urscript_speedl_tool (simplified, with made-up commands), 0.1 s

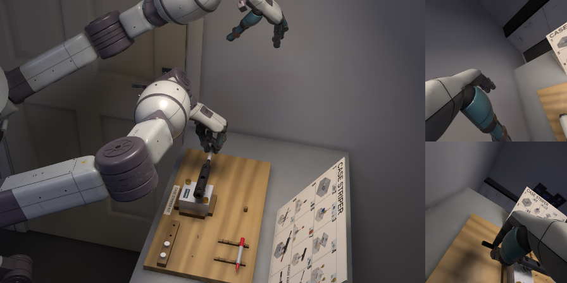R 61 1024 1235, 5 100 -3, 95 -6 -32, 0, tips 21 45 153, 24 71 155, 9 56 78. L 166 680 1333, -21 93 30, -97 -16 -21, 119, tips 21 14 152, 30 -130 154, 6 -130 154. Base. Camera 1157, 4 63 78, 100 -6 0

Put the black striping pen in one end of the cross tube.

right: speedl(in_tool([-0.054, 0.007, 0.003, -0.01, -0.03, 0.01]), a=5)
right: rq_move(254)
right: set_thumb([0.000, 0.000, 0.000])
right: set_index([0.000, 0.000, 0.000])
right: set_middle([0.000, 0.000, 0.000])
left: speedl(in_tool([0.000, 0.000, 0.000, 0.00, 0.00, 0.00]), a=5)
left: rq_move(0)
left: set_thumb([0.000, 0.000, 0.000])
left: set_index([0.000, 0.000, 0.000])
left: set_middle([0.000, 0.000, 0.000])
set_base([0.000, 0.000, 0.00])
